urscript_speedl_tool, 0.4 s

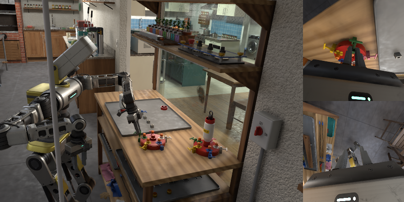R -289 695 1008, 0 100 0, -63 0 -78, 37. L -42 722 1425, 32 94 -9, 25 0 97, 11. Base. Camera 796, 2 35 94, 100 -5 0

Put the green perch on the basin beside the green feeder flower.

speedl(in_tool([0.000, 0.000, 0.000, 0.00, 0.00, 0.00]), a=5) # right
rq_move(170) # right
speedl(in_tool([0.009, 0.001, 0.023, 0.00, 0.00, 0.00]), a=5) # left
rq_move(255) # left
set_base([0.000, 0.000, 0.000])
